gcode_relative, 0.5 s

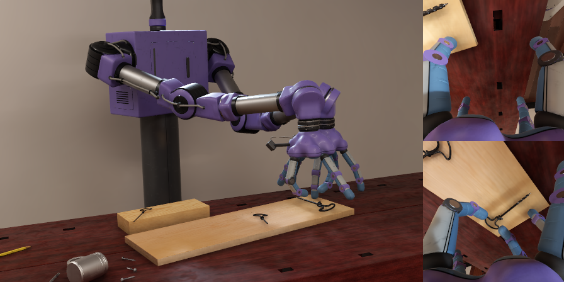R 787 -68 60, 9 -1 -100, 21 98 1, 40, tips 0 -30 163, 145 0 158, 0 30 163, -146 0 158. L 696 119 39, -2 6 -100, -95 -32 0, 195, tips 0 110 179, 110 0 178, 0 -110 179, -110 0 179. Camera 1701 -1287 490, -73 67 -18, 68 73 -3

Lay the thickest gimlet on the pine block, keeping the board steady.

T1 G91 G1 X5.3 Y20.3 Z-5.4 A-1.3 B-1.0 C2.8 S40.2
